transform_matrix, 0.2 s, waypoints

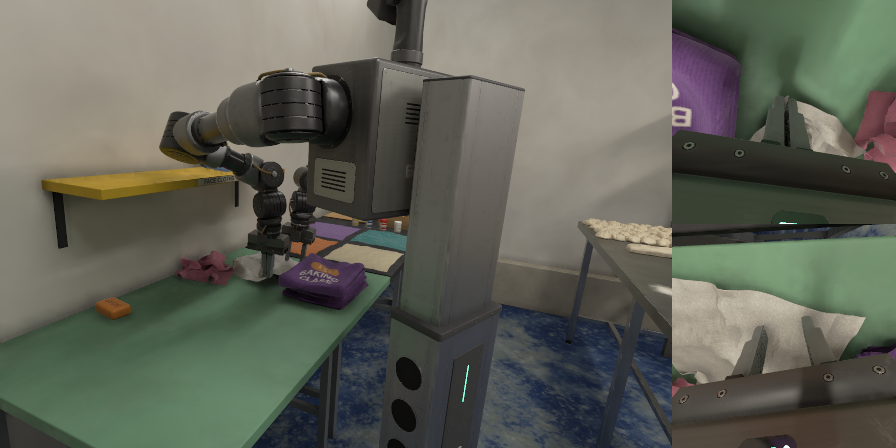R 566 -102 27, 12 6 -99, -78 -61 -13, 42. L 434 83 54, 8 -4 -100, 83 56 5, 3. Base. Camera -507 642 467, 74 -64 -23, -64 -76 6
right matrix: 0.610 -0.784 0.118 0.566 -0.792 -0.607 0.059 -0.102 0.026 -0.129 -0.991 0.027; gripper: 0.042
left matrix: -0.553 0.829 0.080 0.434 0.830 0.557 -0.037 0.083 -0.075 0.045 -0.996 0.054; gripper: 0.003
base: 0.000 0.000 0.000

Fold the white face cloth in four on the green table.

right matrix: 0.609 -0.783 0.124 0.565 -0.792 -0.607 0.063 -0.102 0.026 -0.137 -0.990 0.016
left matrix: -0.553 0.830 0.078 0.434 0.830 0.557 -0.038 0.083 -0.075 0.044 -0.996 0.054; gripper: 0.001
